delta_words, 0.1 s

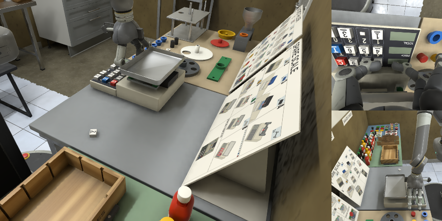R -100 419 777, 12 99 0, 44 -5 90, 24, tips 0 -25 158, 30 124 157, 0 22 160, -30 125 157. Camera 470, 4 63 78, 100 -7 0

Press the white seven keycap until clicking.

R down 10 tipaway 0 open 1t500500501i500500500m500501500r500500500
